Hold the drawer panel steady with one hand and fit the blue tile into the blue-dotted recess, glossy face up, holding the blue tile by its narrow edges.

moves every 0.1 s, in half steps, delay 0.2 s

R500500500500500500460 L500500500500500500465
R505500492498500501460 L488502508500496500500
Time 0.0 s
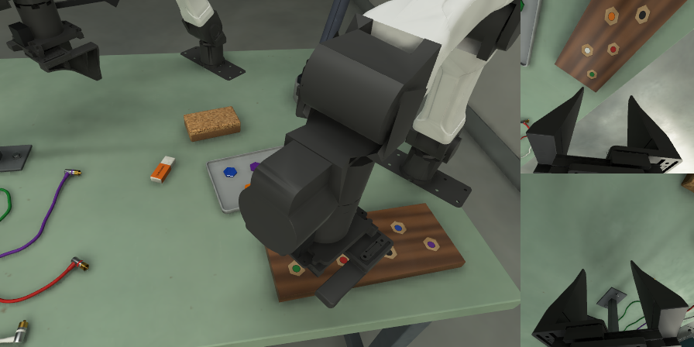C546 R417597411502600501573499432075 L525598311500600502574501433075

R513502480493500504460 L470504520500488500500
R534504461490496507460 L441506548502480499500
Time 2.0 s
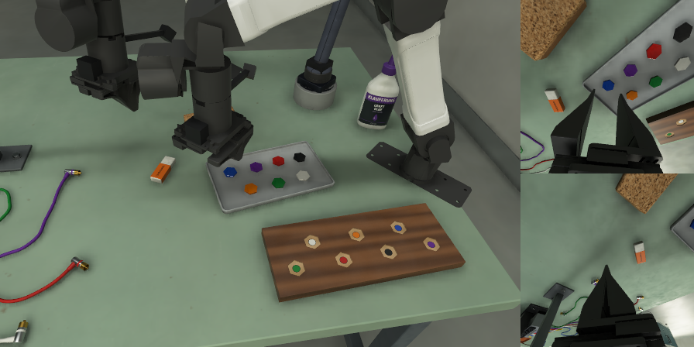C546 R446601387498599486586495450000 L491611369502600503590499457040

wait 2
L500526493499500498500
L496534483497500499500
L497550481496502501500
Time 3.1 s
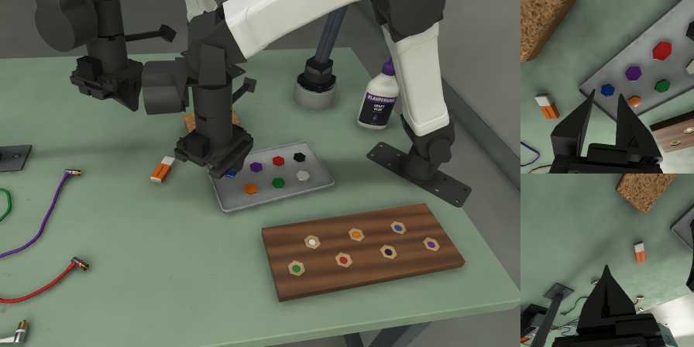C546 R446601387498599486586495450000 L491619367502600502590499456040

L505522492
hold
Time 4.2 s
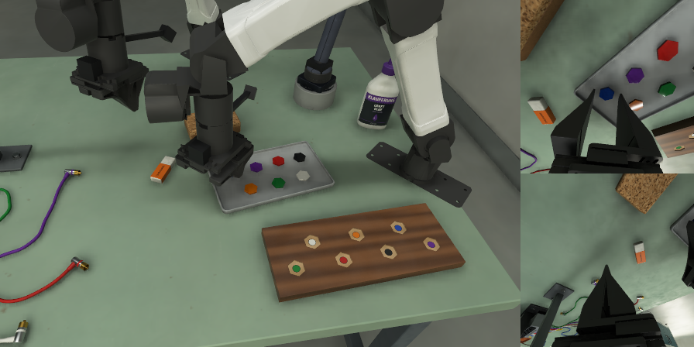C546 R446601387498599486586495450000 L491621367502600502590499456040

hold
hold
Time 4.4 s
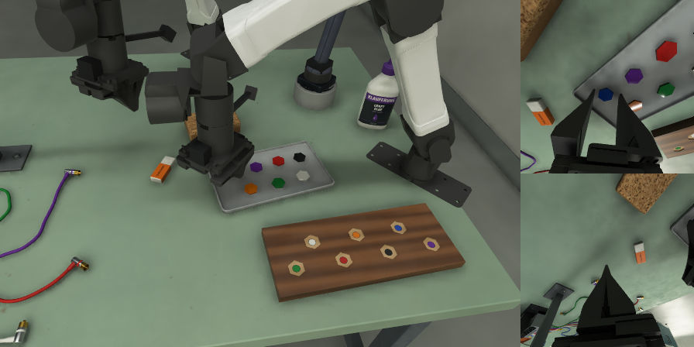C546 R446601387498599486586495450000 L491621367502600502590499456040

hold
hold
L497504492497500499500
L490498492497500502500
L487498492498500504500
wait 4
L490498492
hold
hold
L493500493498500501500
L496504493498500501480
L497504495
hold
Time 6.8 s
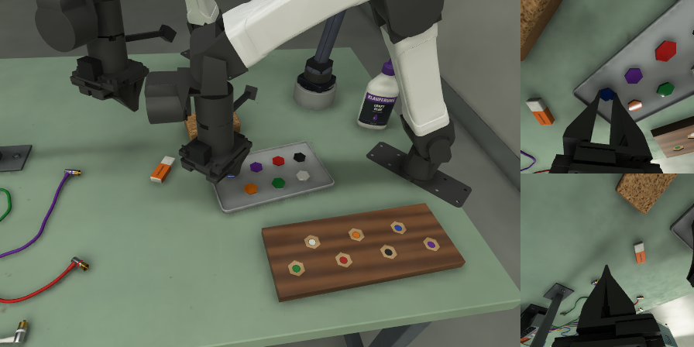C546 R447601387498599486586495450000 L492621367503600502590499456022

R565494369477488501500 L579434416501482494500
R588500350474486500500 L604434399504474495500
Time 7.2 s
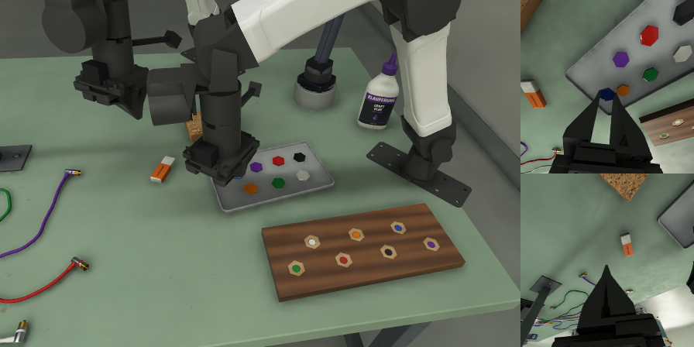C546 R452599376497598479589493455000 L496614358502600502593498462022

R622512376478486495500 L636464423510470493500
R630514385477486494500 L642472436509468496500
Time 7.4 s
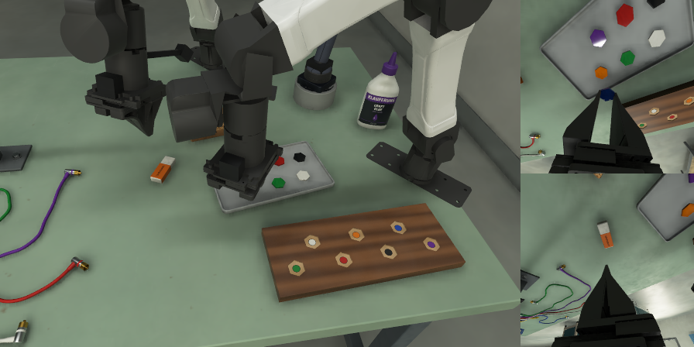C546 R460599365498596472591490460000 L505610349504600503596497472022

R637516392477486494500 L649478446511468498500
R645520401477486491500 L650486455507466500500
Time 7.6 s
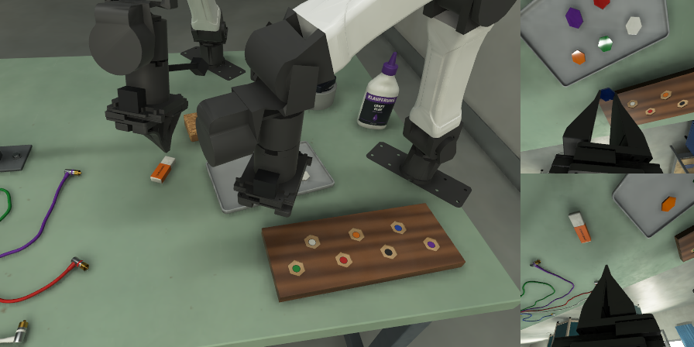C546 R471600354501594466593487467000 L517608340505600505599496484022

R652522411479484490500 L648494464507464503500
R657524419478484488500 L648504482505464504500
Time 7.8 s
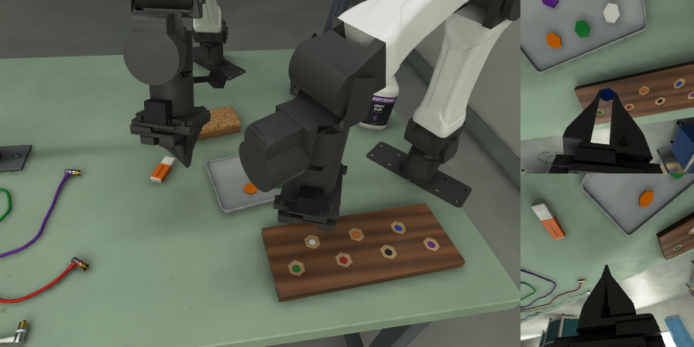C546 R481600347504592461595484472000 L528607335505600507600495495022

R661526429478484488500 L646514498505462504500
R667528437480484487500 L630522513505464504500
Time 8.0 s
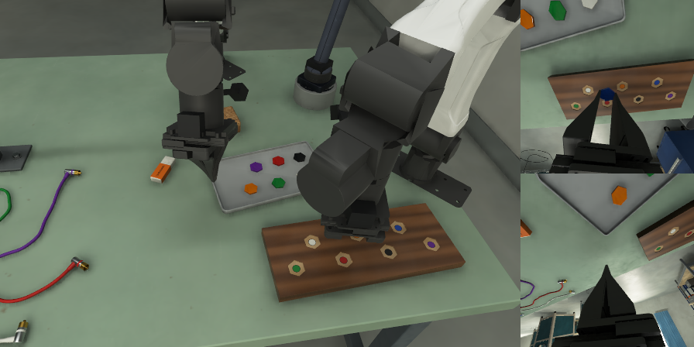C546 R490601342507590457595481476000 L537607333505600508600495503022

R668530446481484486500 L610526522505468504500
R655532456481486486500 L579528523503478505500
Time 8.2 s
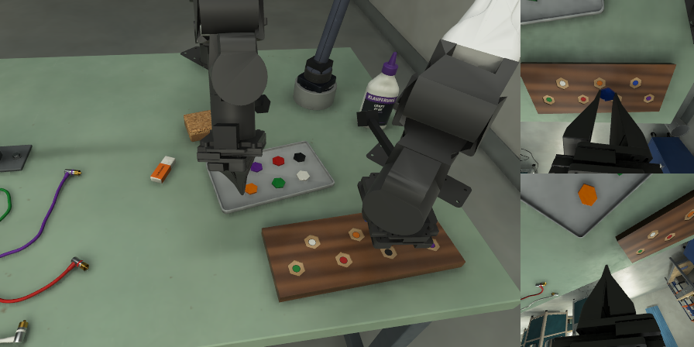C546 R504603337512587452596477483000 L552609333504599511598494519022

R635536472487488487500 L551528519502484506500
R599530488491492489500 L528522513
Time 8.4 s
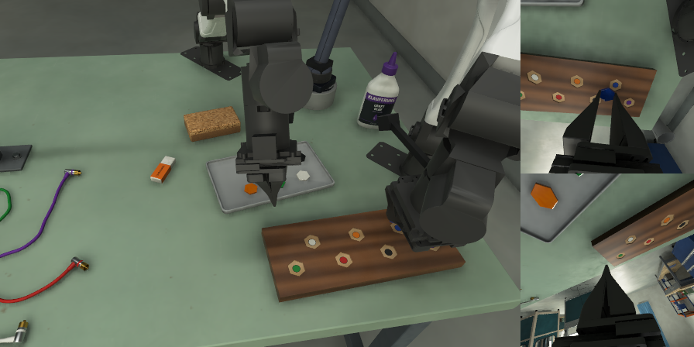C546 R514604334516585449596475488000 L558610335503599513596493526022

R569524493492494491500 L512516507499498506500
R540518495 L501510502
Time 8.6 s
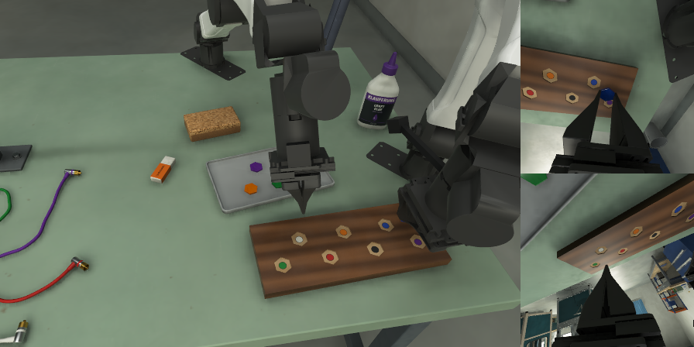C546 R525606334520583448596472493000 L563613337503599515595493531022

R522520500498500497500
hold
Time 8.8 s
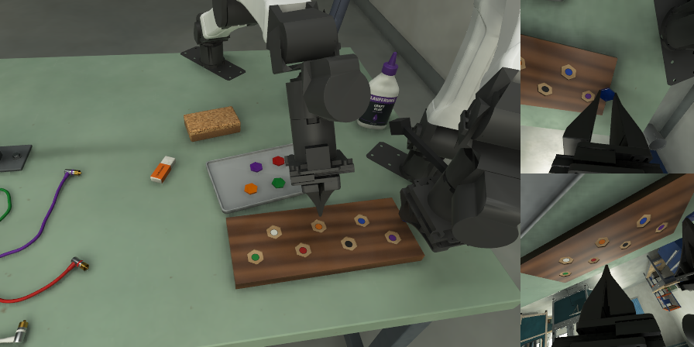C546 R529607333522581446595471495000 L564613337502599515595493531022

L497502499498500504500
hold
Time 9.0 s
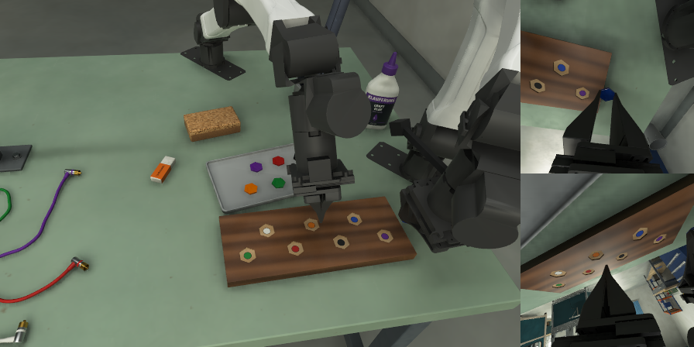C546 R529612335522583449596472495000 L564614337502599514595494531022

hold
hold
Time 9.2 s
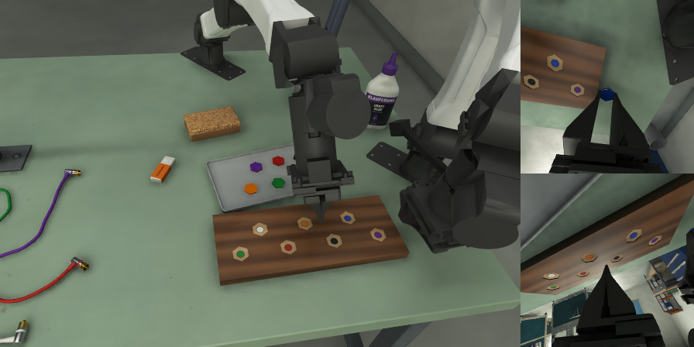C546 R530612334522583448596471495000 L563614337502599514595494531022

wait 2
R491474494493504493500 L484494505503496501500
R472470494493510490500 L466488510503492498500
R449466502491514487500 L438486514504492495500
R428458506490520485500 L410484516
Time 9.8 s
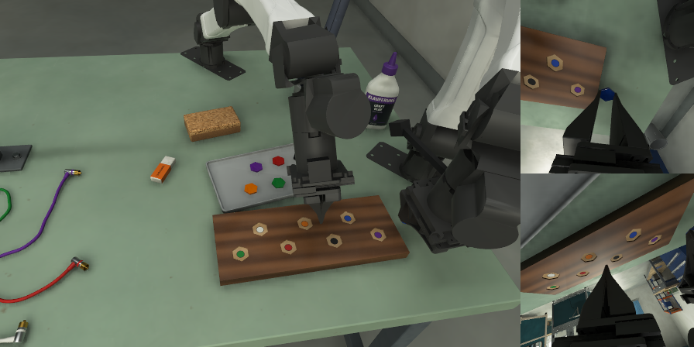C546 R530612334522583448596471494000 L563614337502599514595494531022

R410452504486522483500 L389492510499494496500
R407454501484524482500 L381500508498494497500
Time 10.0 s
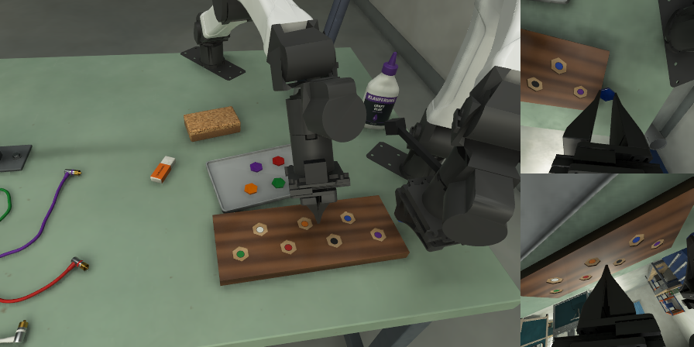C546 R526614336521584450595470491000 L559613338503599515595492530022

R421470499485522484500 L396508508499494498500
R441492500489518486500 L418514506499494498500
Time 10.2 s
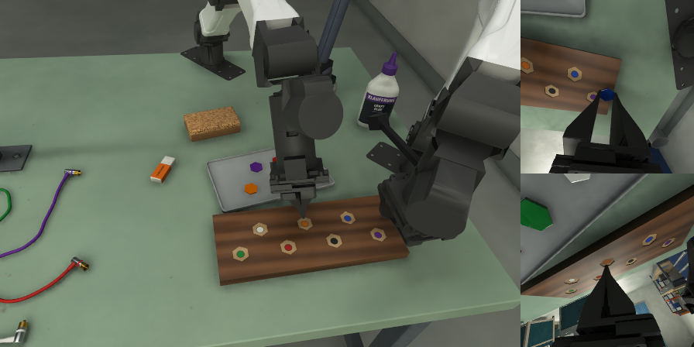C546 R518614339520584449594469486000 L552612339505599514596491528022

R462518501493516490500 L451518508502494499500
R478536500498512494500 L477520512503494498500
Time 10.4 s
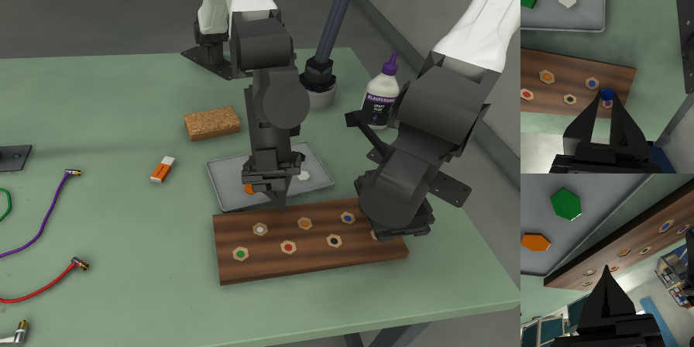C546 R511613339519582446592466480000 L544613341507599514596490526022

R490530499498510497500 L491516508503496498500
R494524502499506498500 L495512508
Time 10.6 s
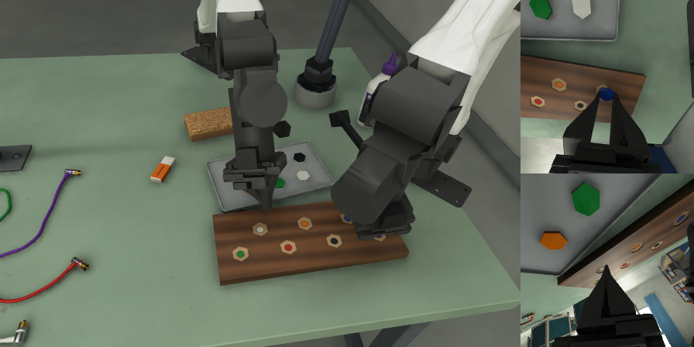C546 R508616340518582446591465477000 L541614342508599515596489527022

R492536513506506501500 L498510508
R486554526515504505500
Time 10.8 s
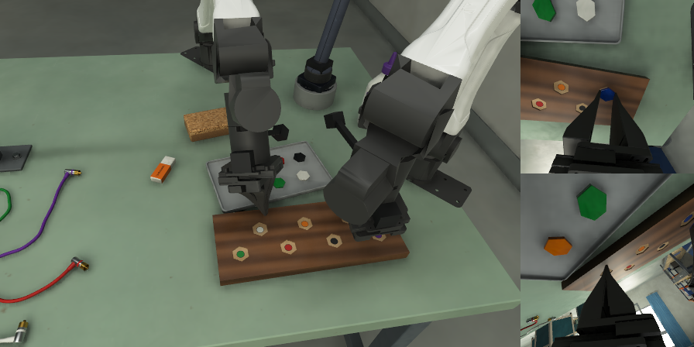C546 R508617340518581445590464476000 L541615342507599515595489527022

R480578546527504509500
R472600563535504513500
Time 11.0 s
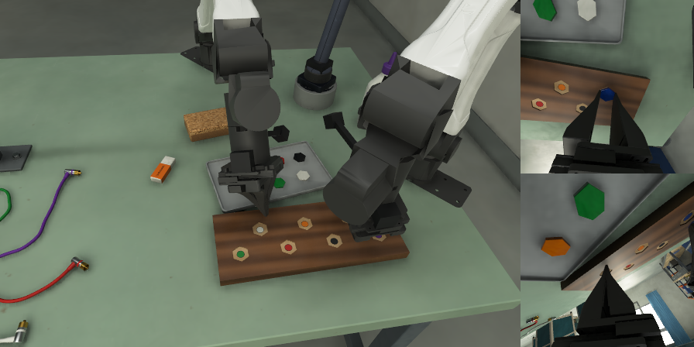C546 R508617340518581444590464476000 L541615342508599515595488528022

R473604568536504512500
R473604568
R473604568536504512500
hold
L499508506
L501514502503500501500
L505520497504500502500
L507526496
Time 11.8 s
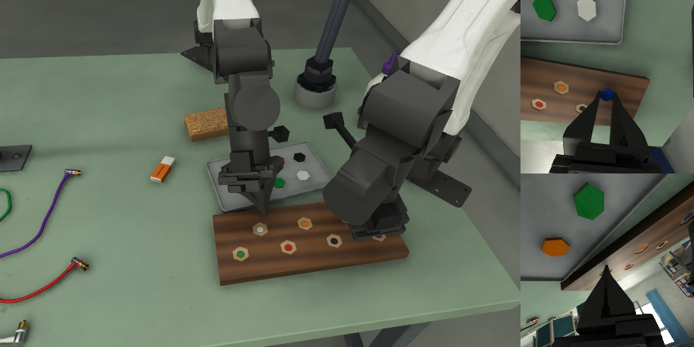C546 R507617340518581444590464476000 L541615342508599515595488528022

L508528497
L506526498
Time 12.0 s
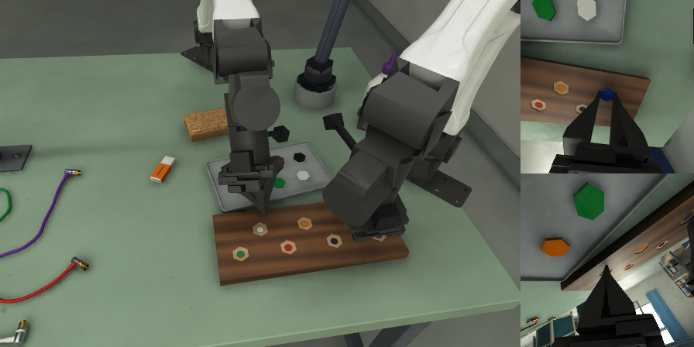C546 R507617340518581444590464476000 L541616341507599515595488528022

L504522499
L505520497500502500500
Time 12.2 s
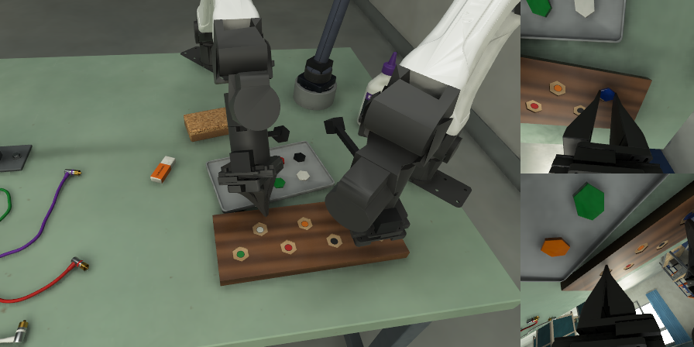C546 R507617340518581444590464476000 L542618341508599515595488528022

L506518491496502498500
L500520478490500499500
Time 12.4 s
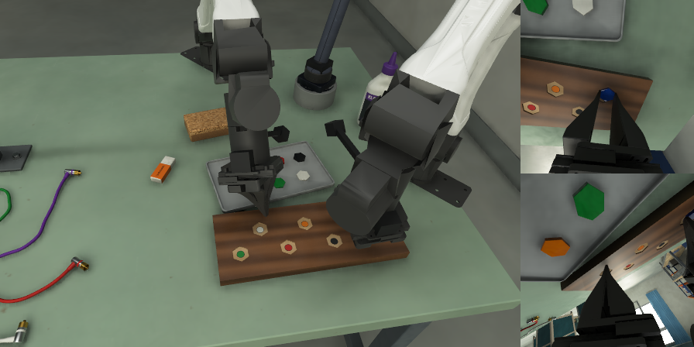C546 R507617340518581444590464476000 L542618341507599515595489528022

L492520465483500504500
L483512456478498510500
L475504450472498516500
L475504447468498513500
L479504449466496510500
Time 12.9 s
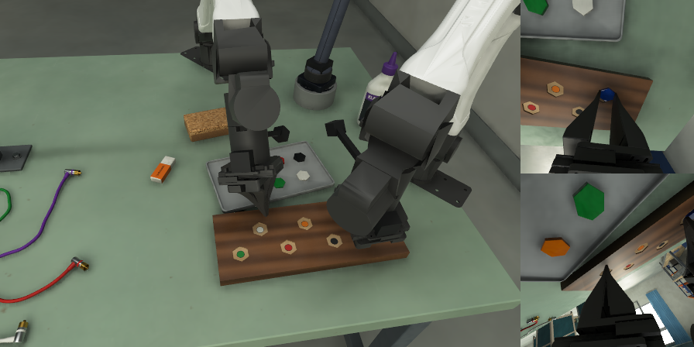C546 R507617340518581444590464476000 L542618341507599515595489528022

R473602568 L477502460469496511500
L471500462468496513500
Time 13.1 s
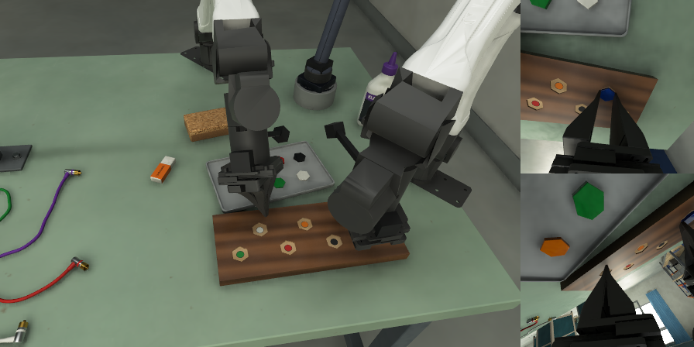C546 R507617340518581444590464476000 L541618339504599510596493528022

L476502463468496513500
L485504469470496510500
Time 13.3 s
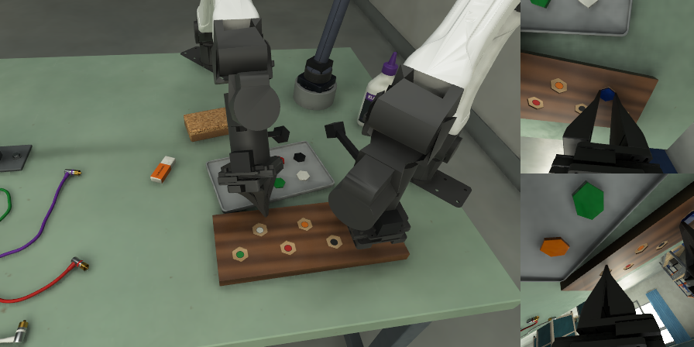C546 R507617340518581444590464476000 L541618339504600508596494528022

L495506482477496505500
L504508495487498502500
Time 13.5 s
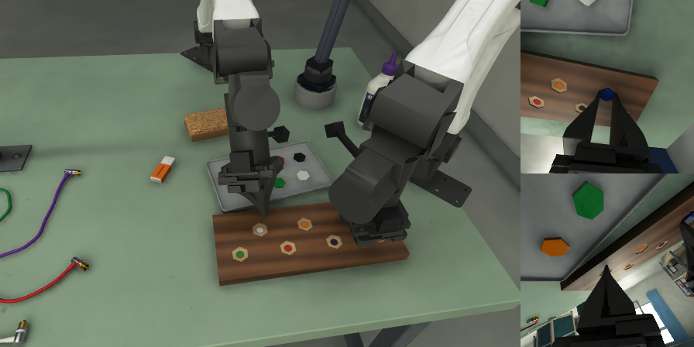C546 R507617340518581444590463476000 L541619339503600504596496528022

L504508499492498498500
hold
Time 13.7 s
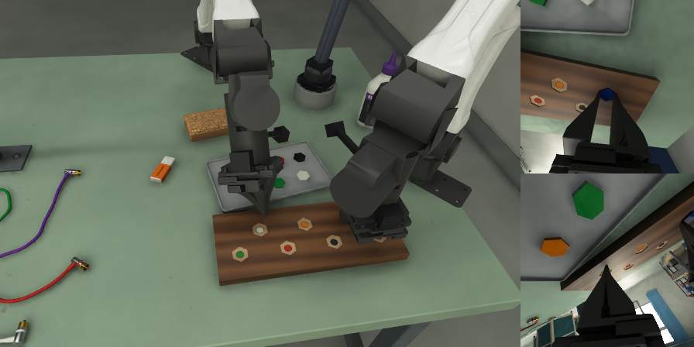C546 R507617340518581444590463476000 L541619339502600502596497529022

L502504499
L502502499
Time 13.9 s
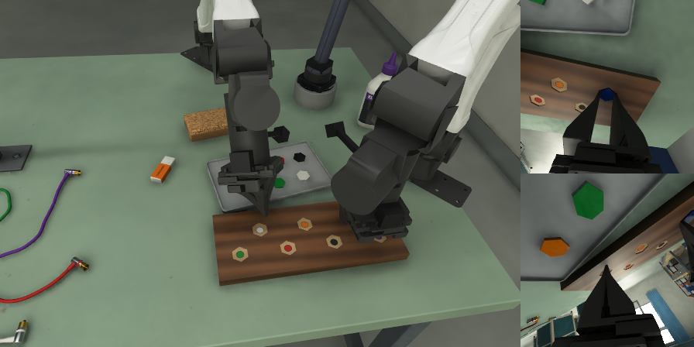C546 R507617340518581444590463476000 L541619339502600501596498529022

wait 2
L502502499497500499514
hold
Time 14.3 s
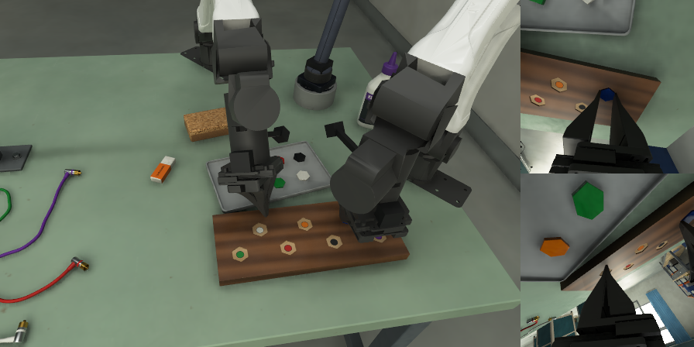C546 R507617340518581444590463476000 L541619339502600501596497529022

hold
hold
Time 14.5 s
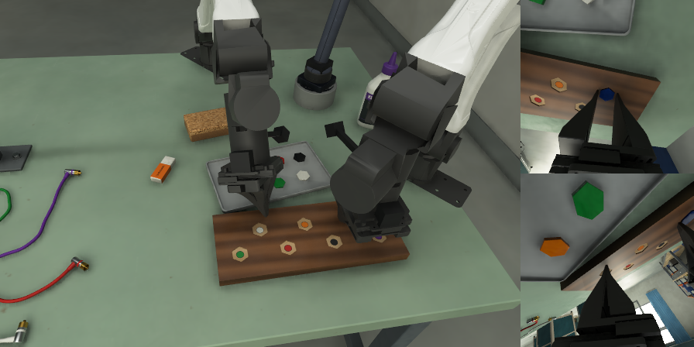C546 R507617340518581444590463476000 L541619339502600501596497529036

L502494499
L504478502499500498500
R477584556531502511500 L509456503501500497500
R482554531519502507500 L516428502502502496500
